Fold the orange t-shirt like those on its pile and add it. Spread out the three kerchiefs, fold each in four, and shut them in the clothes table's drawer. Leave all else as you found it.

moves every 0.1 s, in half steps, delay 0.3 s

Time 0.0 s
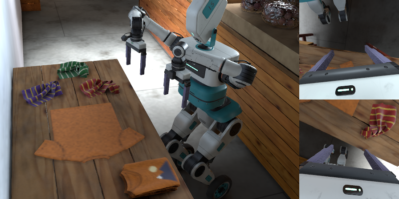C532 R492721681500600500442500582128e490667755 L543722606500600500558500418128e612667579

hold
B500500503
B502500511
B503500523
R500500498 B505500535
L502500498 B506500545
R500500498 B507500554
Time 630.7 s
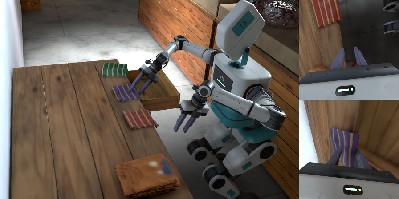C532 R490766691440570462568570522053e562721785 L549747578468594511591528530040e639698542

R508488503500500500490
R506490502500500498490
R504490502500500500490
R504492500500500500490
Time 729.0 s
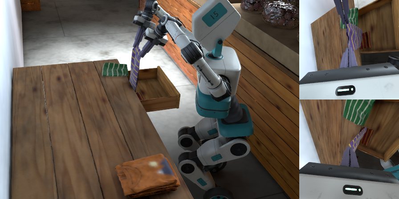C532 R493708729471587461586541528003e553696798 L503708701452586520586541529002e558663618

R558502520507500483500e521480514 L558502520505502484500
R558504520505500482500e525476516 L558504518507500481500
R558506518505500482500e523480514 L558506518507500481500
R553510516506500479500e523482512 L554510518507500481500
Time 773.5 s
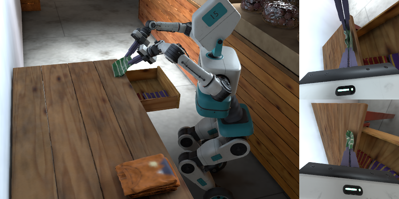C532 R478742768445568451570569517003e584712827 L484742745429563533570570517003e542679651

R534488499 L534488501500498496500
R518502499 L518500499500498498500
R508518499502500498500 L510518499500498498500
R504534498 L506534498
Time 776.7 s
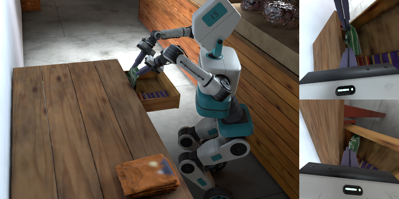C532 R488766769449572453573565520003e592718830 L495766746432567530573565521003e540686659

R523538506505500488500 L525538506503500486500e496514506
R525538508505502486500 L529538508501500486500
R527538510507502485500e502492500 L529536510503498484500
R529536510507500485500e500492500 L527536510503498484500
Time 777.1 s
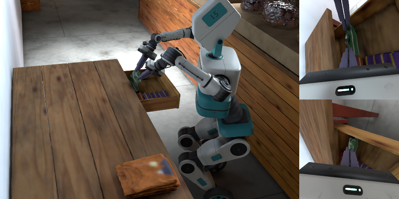C532 R493774770454577456578559522003e593719831 L499774747438572531578558522003e539689660

R527532510507500483500 L527534508503500484500
R527532510507500481500 L527532508505500484500
R527530508507502481500 L525528508505500482500
R525528508507502481500 L525528508505500482500
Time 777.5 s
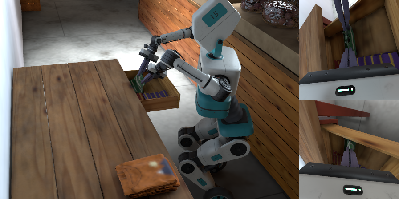C532 R499782772463584460584548524003e592718830 L505782749447578532585548523003e537694661

R523524508507500483500 L523524508505500484500
R521522506505500486500 L521522506505500484500
R516522505505500486500 L516520505505500486500
R512518503503500488500 L512518503503500488500
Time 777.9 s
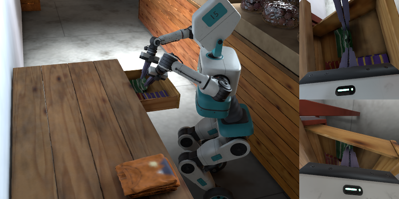C532 R505788774474590464590536525003e590718830 L511788751457583535590536525003e535699660

R506510502502500494500 L506510502
R502504502502500498500
R500500502
hold
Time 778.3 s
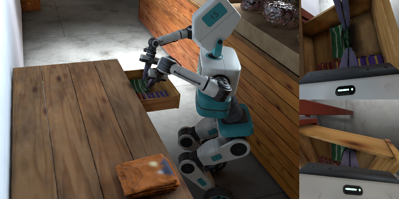C532 R507791775482592466593528526003e587718829 L513791752464586537593528526003e534702659

hold
R506498502500500496500 L510500501500498494500
R514496505501498492500 L520498504499496490500
R521496506503498490500 L525498506501498488500
R525498508503498488500 L527498506503500488500
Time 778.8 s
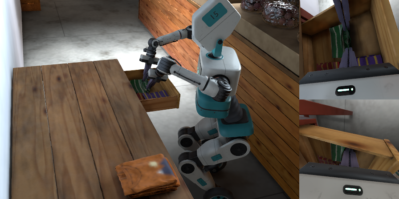C532 R507791775482593467593527526003e587718829 L513791752464586537593528526003e534702659

R525500508503500488500 L525500506503500488500
R523502506503500490500 L523502506501500490500
R516504505503500492500 L516504505501500492500
R510504505 L512504503502500494500
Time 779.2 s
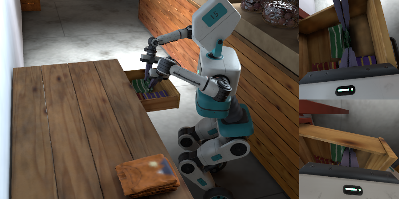C532 R511791776489594468594520527003e587718829 L518791753470588537594520527003e533703659

hold
R502502502500500498500
hold
hold
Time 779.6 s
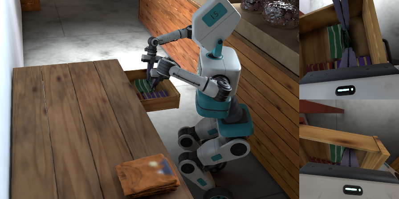C532 R515791778494595469595515527003e587718829 L522792755476589539595514528003e533704658

hold
R496500498502500500510 L494500498500500500510
R492500495502500500519 L490500497498500500519
R488500495 L488500495
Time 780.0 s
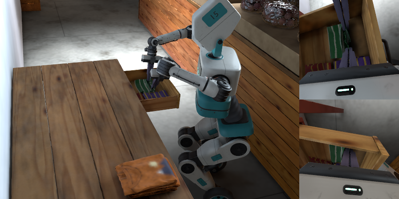C532 R515791778495595469595514527003e587718829 L522792755476589539595514528003e533704658

R490500497500500500522 L488498497500500500522
R492498499
R496498498 L496498498
R498500498
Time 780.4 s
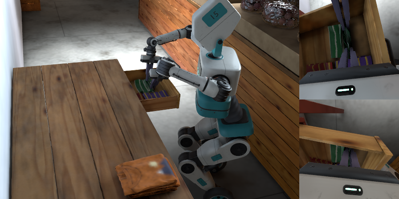C532 R513791777495595470595514527025e585717828 L520792754476589538595514528026e532705658

R500500500 L500498500
R508494501 L506494504
R516488505 L514488505
R521478506 L521480506
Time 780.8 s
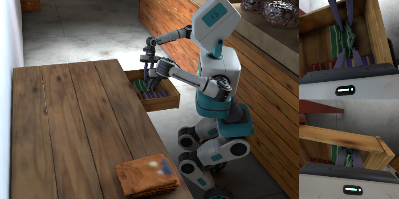C532 R513791777495595470595514527025e584717828 L519791754476589538595514528025e532705657

R521472506 L523472508
R519460507 L521460506
R516448505 L516450505e512464501
R512438503 L510438505e512462497
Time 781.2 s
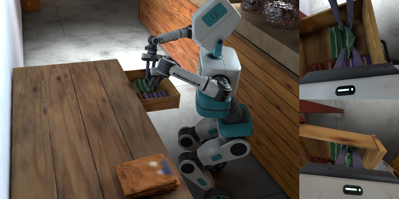C532 R516788778495595470595514528025e587717829 L522788755476589538595514528025e533703658

R506430502 L506430504
R502426500 L502424500
R500428500 L500428500
R500454500 L500454500
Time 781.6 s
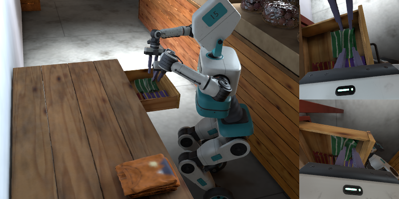C532 R519774779495595470595514527025e591715830 L526774756476589538595514528025e536694658

hold
hold
hold
hold
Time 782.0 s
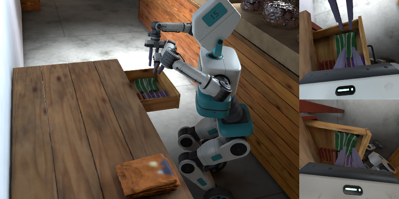C532 R519764779495595470595514527025e590713829 L526764756476589538595514528025e537691656

hold
R500506494502498500500e494492496 L506488475498500500500
R497512486506498498503e488488495 L512474447
R496516480506498498500 L513468433496498500500
R496520478506498498504 L513470431
R494524474506498498500 L512470429494502498500
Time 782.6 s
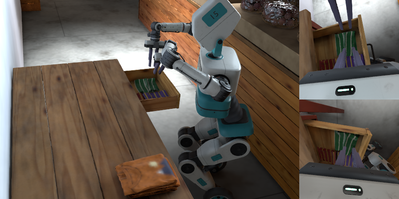C532 R519765777496596472595513529025e589711829 L527761750476589538595514527025e537688651

R493528466506500496500 L512470421494504498500
R491534459506500496500 L511468417494504498500
R490538451508500495504 L511468413494504498500
R490540451508500495500 L511470409494504498500
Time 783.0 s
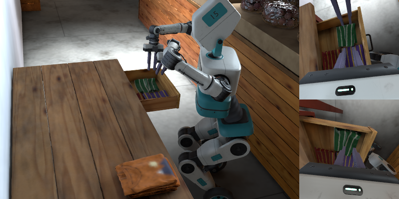C532 R518770772499597476595509530029e583710827 L530754734476591535595515526025e537683637

R490538453506500496500 L509472409492504499500
R491536465506502498500e464494477 L509474409492504499500e526494420
R494532476504500498500 L511476409492504499500
R497526482 L512476403494506500500
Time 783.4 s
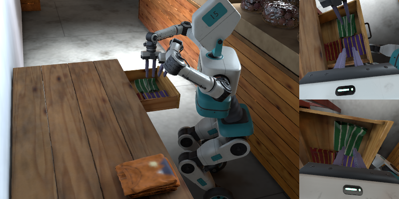C532 R516779761502598481595503530033e572710821 L533748715477592532596516523025e541682618

R497526486 L512478397494506500500
R497524488500500500500 L512482395494504498500
R497522492502498498500 L512484403494504498500
R498520494 L512486419492504499500e541516439
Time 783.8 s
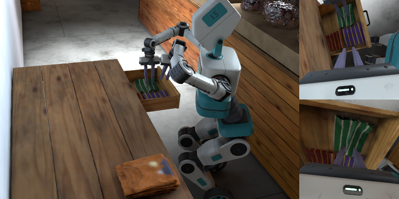C532 R515785757504598483595502530033e568710818 L535742694478593530597517518025e548684599

R498520496 L507490439492504499500
R498520498 L503494466
R500518498 L501498486496502500500
R500516500
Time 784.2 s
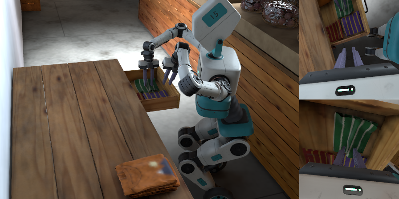C532 R514790755505599484595500531033e565711816 L538739676479594527597517515025e557688584

R500516500
R500518500
R500516500
hold
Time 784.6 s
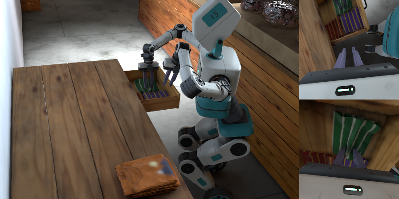C532 R514793755505599484595500531033e565713816 L538739674479594525597518514025e558689583

R502508502
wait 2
R502510504501500492500
R504512504503500488507
R506512504
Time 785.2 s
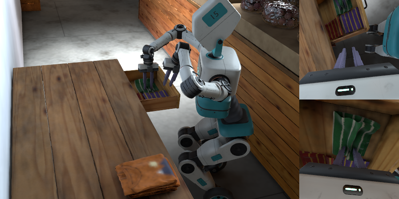C532 R514795755505599484595501531033e564713816 L538739674479595525597518514025e558689584

R509512507500500498513
R511512507
R511510507500498500507
R511510507500498502500
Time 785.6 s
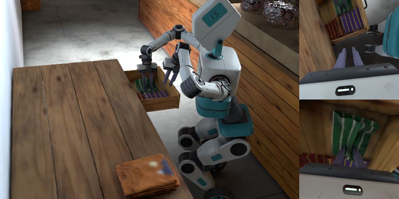C532 R514795755509598485595496531036e562714814 L538739674479595525597518514025e558689584

R511510507500500502506
R511510507498500502500
R510510505498500502500
hold
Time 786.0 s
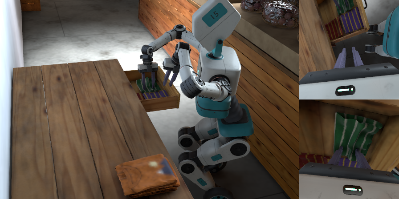C532 R515795756508598484595497532057e564714816 L538739674479595525597518514025e558689584

hold
hold
hold
hold
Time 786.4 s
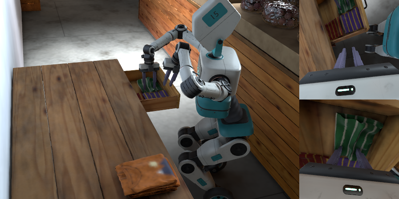C532 R516795756507598484595498532057e566714817 L538739674479595525597518514025e558689584

R504502504
R506490504500500502500
R504478502
R504464500500500504496
R506452498e512476505
R512442497500500500492e514472505
R518436499
